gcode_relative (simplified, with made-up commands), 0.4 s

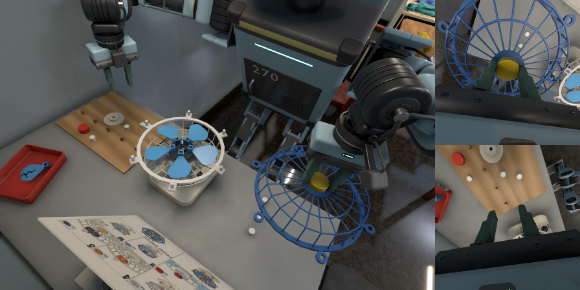R 441 -355 225, 0 0 -100, -95 30 0, 39. L 448 222 272, 0 -1 -100, 24 -97 1, 38. Base. Camera 789 164 644, -59 -31 -75, -55 83 10

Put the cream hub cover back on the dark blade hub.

T1 G91 G1 X-8.6 Y-82.8 Z-32.4 A-0.3 B-0.3 C0.6 S42.0
T2 G91 G1 X0.0 Y0.0 Z0.0 A0.0 B0.0 C0.0 S0.0
